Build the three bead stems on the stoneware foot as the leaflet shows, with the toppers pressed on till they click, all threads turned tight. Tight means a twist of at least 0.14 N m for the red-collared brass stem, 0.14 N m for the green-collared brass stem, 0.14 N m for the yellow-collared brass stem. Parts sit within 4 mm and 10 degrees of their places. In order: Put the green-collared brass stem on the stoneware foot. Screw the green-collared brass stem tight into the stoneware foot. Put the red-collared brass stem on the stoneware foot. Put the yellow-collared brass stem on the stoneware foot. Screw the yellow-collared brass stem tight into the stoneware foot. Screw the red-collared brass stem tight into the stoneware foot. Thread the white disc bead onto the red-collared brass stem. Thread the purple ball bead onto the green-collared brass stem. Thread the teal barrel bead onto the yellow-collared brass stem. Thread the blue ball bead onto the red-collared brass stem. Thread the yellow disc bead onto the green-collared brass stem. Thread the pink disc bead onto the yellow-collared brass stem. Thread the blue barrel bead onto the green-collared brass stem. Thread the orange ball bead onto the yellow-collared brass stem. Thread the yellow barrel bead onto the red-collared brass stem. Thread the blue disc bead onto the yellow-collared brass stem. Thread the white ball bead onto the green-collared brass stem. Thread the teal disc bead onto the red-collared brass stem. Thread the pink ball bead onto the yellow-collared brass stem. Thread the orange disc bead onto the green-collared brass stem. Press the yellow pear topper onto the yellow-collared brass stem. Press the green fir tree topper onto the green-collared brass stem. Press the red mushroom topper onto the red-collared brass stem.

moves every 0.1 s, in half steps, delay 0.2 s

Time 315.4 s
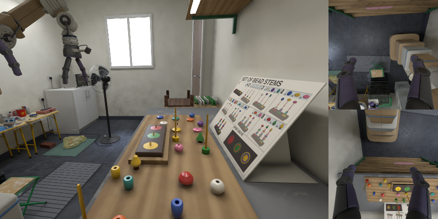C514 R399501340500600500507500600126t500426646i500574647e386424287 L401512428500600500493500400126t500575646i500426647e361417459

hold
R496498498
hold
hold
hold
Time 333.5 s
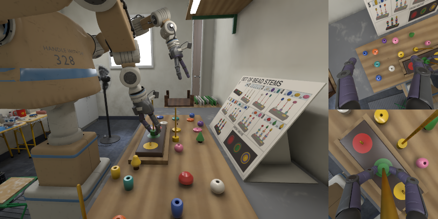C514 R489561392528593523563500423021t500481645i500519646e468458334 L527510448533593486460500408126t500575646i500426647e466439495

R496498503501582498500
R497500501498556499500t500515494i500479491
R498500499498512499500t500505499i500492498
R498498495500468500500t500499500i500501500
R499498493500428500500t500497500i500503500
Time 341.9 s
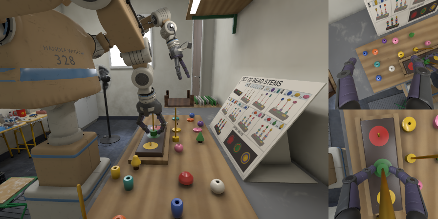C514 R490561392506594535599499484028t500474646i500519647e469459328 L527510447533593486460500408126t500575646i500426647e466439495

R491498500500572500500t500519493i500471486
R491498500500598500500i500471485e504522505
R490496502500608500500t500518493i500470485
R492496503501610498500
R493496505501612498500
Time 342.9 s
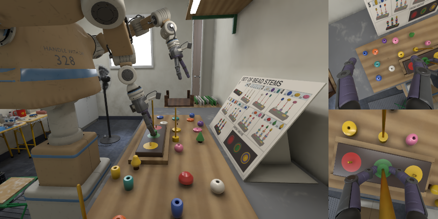C514 R489561393536593502505500400021t500480645i500518646e467462348 L527510448533593486460500408126t500575646i500426647e466439495

R497496496500430500500t500497500i500503500
R498498495500404500500t500495500i500504500
R502498492500396500500t500493500i500506499
R504496493502392501500t500503501i500500499
R503496495502390501500t500503501i500499500
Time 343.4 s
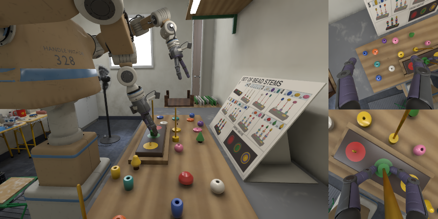C514 R489561393531593517551499414030t500476645i500523647e468462340 L527510448533593486460500408126t500575646i500426647e466439495

R503496495500394500500i500501500e498490470
R504496497500412500500t500505500e497484496
R500498500502440501500t500505500e495470527
R498496499502486501500t500506500
R497496496500532500500t500504498i500493498e498488512
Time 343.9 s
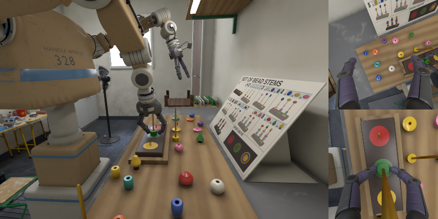C514 R490561393506594535599500484029t500479646i500525646e468459328 L527510448533593486460500408126t500575646i500426647e466439495

R496498498500574500500t500511495i500482495
R496498500501596498500t500517492i500473490e504522509
R495498502501604498500t500520491i500474489
R494498503500610500500t500521491i500474489
R495496504500610500500
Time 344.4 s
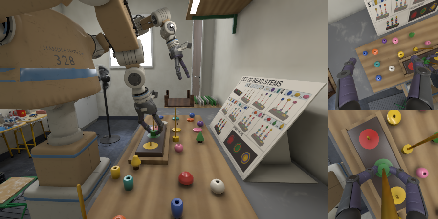C514 R489561393521593529580500440021t500481646i500519645e468456332 L527510448533593486460500408126t500575646i500426647e466439495

R495496504501606498500
R498496504501588498500e492532563
R497496501500560500500t500515494i500480492
R497496496500514500500t500505498i500493498
R498498495498468499500t500499500i500501500
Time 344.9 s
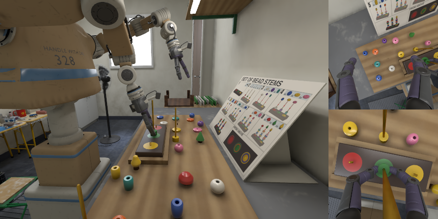C514 R489561393536593502504500400021t500482646i500520645e467463348 L527510448533593486460500408126t500575646i500426647e466439495

R499498493500428500500t500497500i500503500
R499498493500404500500t500496500i500505500
R500498491500392500500t500493500i500506501
R499498493500390500500t500499500i500498501
R502496496502390501500t500499500i500497501
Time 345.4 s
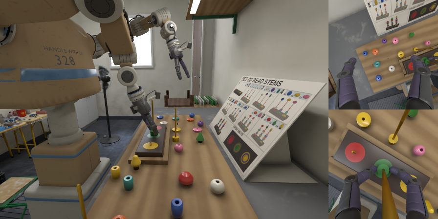C514 R489561393531593517550499414030t500477646i500524646e468461340 L527510447533593486460500408126t500575646i500426647e466439495

R502496496501392503500
R501496498502410501500i500495500
R500496500502436501500i500495500e496476520
R501496498502464501500i500498500e496474534
Rt500505499i500493498
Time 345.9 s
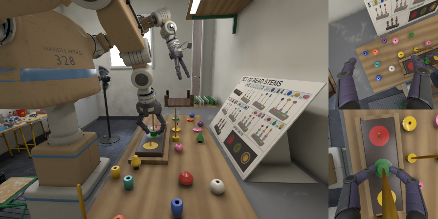C514 R490561392506593535599499484029t500475646i500521647e468459328 L527510448533593486460500408126t500575646i500426647e466439495

Rt500512496i500483493
Rt500519493i500473487
R496498498500504500500t500518493i500472486
R496496498500522500500t500518493i500471486
R496496498500546500500t500518493
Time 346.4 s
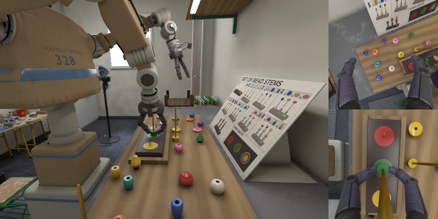C514 R490561393502593536600500494022t500480645i500518646e468455332 L527510448533593486460500408126t500575646i500426647e466439495

R496496500500574500500
R494496499500596500500i500472487e503518506
R493496501501606498500
R493496501501608498500
R494498503500608500500
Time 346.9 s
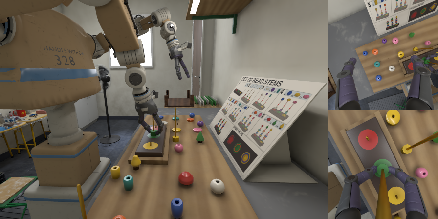C514 R490561392522593528579500439021t500480645i500517646e468457332 L527510448533593486460500408126t500575646i500426647e466439495

R494498503500606500500
R496496503500586500500
R496496503500562500500t500514495i500479491e494532542
R496496498500514500500t500505499i500492498
R497498496500468500500t500499500i500501500
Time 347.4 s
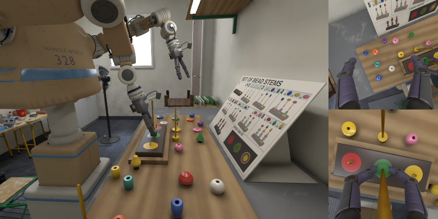C514 R490561393536593502505500400021t500480645i500517646e467462348 L527510448533593486460500408126t500575646i500426647e466439495

R498498495500428500500t500497500i500503500
R500498496500404500500t500495500i500504500
R501498494500394500500t500493500i500507500
R500498496500390500500t500503501i500501500
R502496496502388501500t500504500
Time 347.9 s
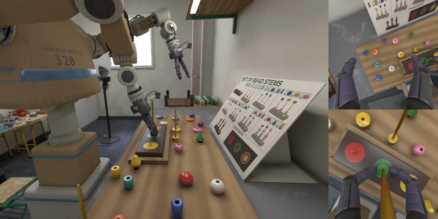C514 R490561393531593517550499413030t500475646i500522647e468462340 L527510448533593486460500408126t500575646i500426647e466439495

R502496496502394501500i500499500
R502496496502412501500t500505500i500501500e498490490
R501496498502438501500i500501500e496472529
R498496499500486500500t500504500
R496496498500532500500t500504498i500492498e498490512
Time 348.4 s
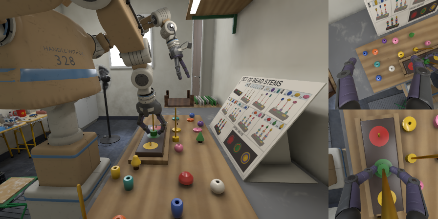C514 R490561393506593535599500483027t500479646i500523647e468459328 L527510447533593486460500408126t500575646i500426647e466439495

R495498497500572500500t500511495i500482494
R494498499500596500500t500517493i500473489e503518506
R495498502501604498500t500519491i500473488
R494498503501608498500t500520491i500473488
R494496503500610500500
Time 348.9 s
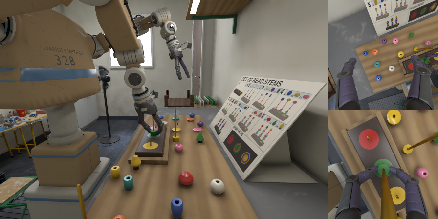C514 R489561393521593528580500440021t500481645i500519646e468456332 L527510448533593486460500408126t500575646i500426647e466439495

R495496504500608500500
R496496503501588498500e492532563
R496496503501562498500t500515494i500479492
R496498498500514500500t500505499i500492498e501518507
R497496496500468500500t500499500i500501500
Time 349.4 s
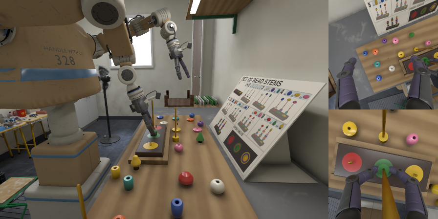C514 R489561393536593502505500400021t500482645i500519646e467462348 L527510448533593486460500408126t500575646i500426647e466439495

R498498495500428500500t500497500i500503500
R499498493500402500500t500495500i500504500
R500498491500394500500t500494500i500505500
R501496494500390500500t500503500i500501500
R502496496501390503500t500504500i500501500
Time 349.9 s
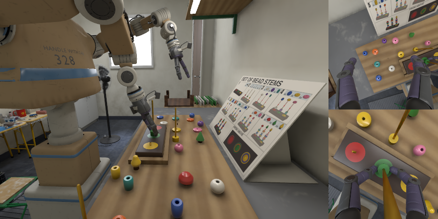C514 R489561393531593517551499414029t500477646i500523646e468462340 L527510448533593486460500408126t500575646i500426647e466439495

R504496497501396503500
R502496496502412501500t500504500e498492490
R502498496503440499500t500503499i500495499e495470527
R499498497500486500500t500511496i500483495
R497496496500532500500t500517493i500473490
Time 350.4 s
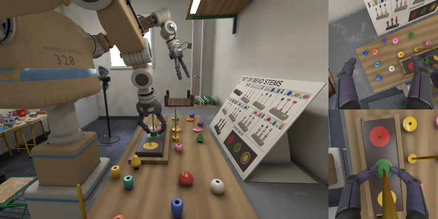C514 R490561393506593535599500484028t500480646i500525646e469459328 L527510448533593486460500408126t500575646i500426647e466439495

R495498497500572500500t500520492i500474489
R494498499500596500500t500518493i500477491e503518511
R492498498500608500500t500519492i500475490
R491498500500612500500t500520491i500474488
R493498501498610499500
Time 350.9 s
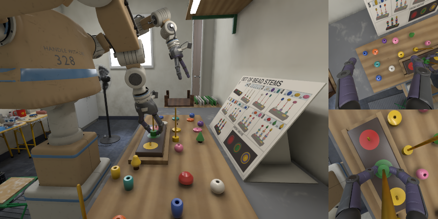C514 R490561393521593529580500440021t500482645i500520645e468457332 L527510448533593486460500408126t500575646i500426647e466439495

R493496501498606499500
R495496502499588497500e491534565
R493496501501560498500t500515494i500480492
R492496498500516500500t500505498i500493498
R493496496500468500500t500499500i500501500
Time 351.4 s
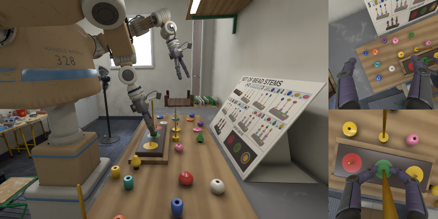C514 R490561393536593502505500400021t500482645i500520645e467463348 L527510448533593486460500408126t500575646i500426647e466439495

R497498494500428500500t500497500i500503500
R497498492500404500500t500496500i500505500
R499498493500394500500
R501496494500392500500t500504500i500497501
R505496496500390500500t500504500i500497501
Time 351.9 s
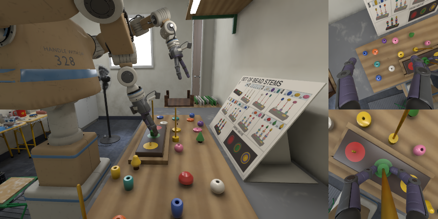C514 R489561393531593518550500414030t500477646i500524646e468462340 L527510447533593486460500408126t500575646i500426647e466439495

R504496497502394501500t500504500
R502496496502410501500t500499500i500495500
R501496498502436501500i500495500e496472525
R501498498500466500500t500501500i500499500e495468536
Rt500509497i500489496
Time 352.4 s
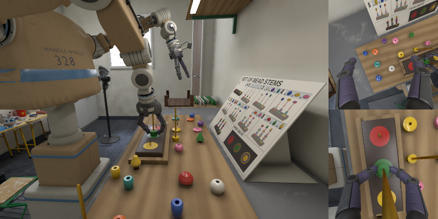C514 R490561392506593535599500484025t500479646i500521647e469460328 L527510448533593486460500408126t500575646i500426647e465439495

Rt500517494i500478491
Rt500521491i500470486
hold
Rt500521491
R497496496500512500500i500471486
R498496499500532500500
R497496501500558500500
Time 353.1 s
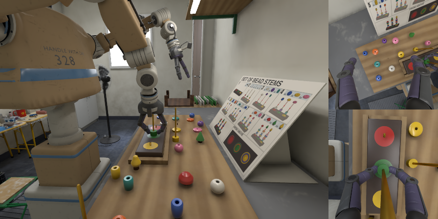C514 R490561393502593536600500494021t500481646i500519646e468455332 L527510448533593486460500408126t500575646i500426647e466439495

R495498502501586498500e503514504
R495498502501602498500e504524514
R495496502500606500500
R496496503500608500500
R496496503500610500500
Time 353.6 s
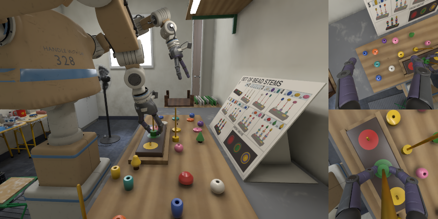C514 R490561393524593526574500432021t500481646i500519646e468459335 L527510448533593486460500408126t500575646i500426647e466439495

R496496503501598498500
R497496501501578498500e493534553
Rt500510496i500484494
R497496496500490500500t500499500i500499500
R497496496500446500500t500498500i500502500
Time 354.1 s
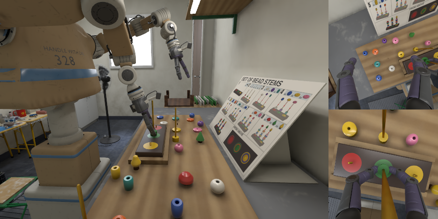C514 R490561393536593502505500400021t500481646i500519646e467464349 L527510448533593486460500408126t500575646i500426647e466439495

R498498495500416500500t500496500i500504500
R498498495500398500500t500494500i500506500
R499498493500392500500t500494500
R500498496499390502500t500504500i500495500
R500498496501392503500t500505500i500495500
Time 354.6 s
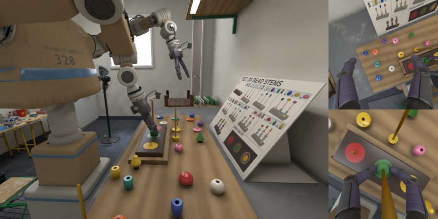C514 R490561393531593517550499414030t500476646i500523647e469462338 L527510448533593486460500408126t500575646i500426647e466439495

R502496496502404501500i500494500
R501496498502424501500t500505500i500494500e497482510
R499496497502462501500t500499500i500494500e495468531
R496496498500510500500t500503499i500493498
R494498499500554500500t500511496i500483493
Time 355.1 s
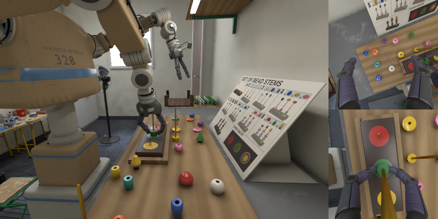C514 R490561393506594535599500484025t500479646i500520647e468458329 L527510447533593486460500408126t500575646i500426647e466439495

R491498500500584500500t500520492i500473487e503516499
R491498500500602500500t500520491i500471485e503520515
R492498503501608498500t500521491i500469484
R494496503501610498500i500470485
R494496503501610498500
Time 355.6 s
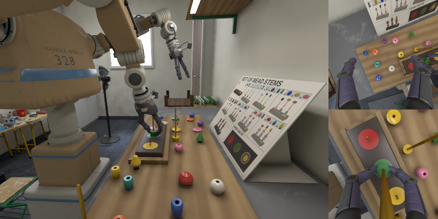C514 R490561393521594528580500440021t500481645i500518647e468457333 L527510448533593486460500408126t500575646i500426647e466439495

R495496504500596500500t500520492
R495496504500578500500e493538553
Rt500510497i500484494
R496496498501492498500t500499500i500499500
R496496495501448498500t500497500i500501500
